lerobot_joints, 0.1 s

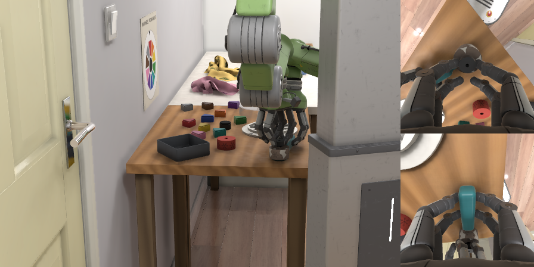R joints -18 6 36 52 55 -128 -172, 482 -27 21, -17 11 -98, -55 -84 0, 20, tips 18 -17 146, 18 19 146, -18 19 145, -18 -18 145. L joints -26 -25 57 72 47 -130 5, 400 44 53, 0 0 -100, -38 92 0, 23, tips 18 19 146, 18 -20 146, -18 -14 144, -18 14 144. Torso joints 761. Base. Camera -1298 652 591, 94 -22 -28, -23 -97 -2
{"right_j1.pos": -17.8, "right_j2.pos": 6.4, "right_j3.pos": 35.9, "right_j4.pos": 52.2, "right_j5.pos": 54.7, "right_j6.pos": -127.5, "right_j7.pos": -172.1, "right_grip.pos": 16, "right_thumb_x.pos": 18.5, "right_thumb_y.pos": -17.5, "right_thumb_z.pos": 145.8, "right_index_x.pos": 18.4, "right_index_y.pos": 18.9, "right_index_z.pos": 145.6, "right_middle_x.pos": -18.4, "right_middle_y.pos": 18.8, "right_middle_z.pos": 145.5, "right_ring_x.pos": -18.4, "right_ring_y.pos": -17.5, "right_ring_z.pos": 145.4, "left_j1.pos": -25.6, "left_j2.pos": -24.9, "left_j3.pos": 56.5, "left_j4.pos": 71.5, "left_j5.pos": 47.1, "left_j6.pos": -129.8, "left_j7.pos": 4.9, "left_grip.pos": 18, "left_thumb_x.pos": 17.9, "left_thumb_y.pos": 19.2, "left_thumb_z.pos": 146.0, "left_index_x.pos": 18.4, "left_index_y.pos": -19.9, "left_index_z.pos": 145.9, "left_middle_x.pos": -18.4, "left_middle_y.pos": -14.0, "left_middle_z.pos": 144.4, "left_ring_x.pos": -18.4, "left_ring_y.pos": 13.8, "left_ring_z.pos": 144.4, "t1.pos": 761.0, "forward.pos": 0.0, "left.pos": 0.0, "turn_left.pos": 0.0}

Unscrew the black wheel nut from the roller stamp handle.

{"right_j1.pos": -17.8, "right_j2.pos": 6.4, "right_j3.pos": 36.0, "right_j4.pos": 52.1, "right_j5.pos": 55.0, "right_j6.pos": -127.7, "right_j7.pos": -172.0, "right_grip.pos": 4, "right_thumb_x.pos": 18.4, "right_thumb_y.pos": 16.8, "right_thumb_z.pos": 126.0, "right_index_x.pos": 18.4, "right_index_y.pos": -27.2, "right_index_z.pos": 116.6, "right_middle_x.pos": -18.4, "right_middle_y.pos": -27.2, "right_middle_z.pos": 113.5, "right_ring_x.pos": -18.4, "right_ring_y.pos": 27.3, "right_ring_z.pos": 113.5, "left_j1.pos": -25.3, "left_j2.pos": -29.1, "left_j3.pos": 61.6, "left_j4.pos": 69.3, "left_j5.pos": 45.1, "left_j6.pos": -127.2, "left_j7.pos": 31.4, "left_grip.pos": 6, "left_thumb_x.pos": 18.9, "left_thumb_y.pos": 12.2, "left_thumb_z.pos": 144.0, "left_index_x.pos": 17.4, "left_index_y.pos": -9.9, "left_index_z.pos": 142.9, "left_middle_x.pos": -18.4, "left_middle_y.pos": -10.0, "left_middle_z.pos": 143.4, "left_ring_x.pos": -18.4, "left_ring_y.pos": 9.8, "left_ring_z.pos": 143.4, "t1.pos": 761.1, "forward.pos": 0.1, "left.pos": 0.0, "turn_left.pos": 0.0}
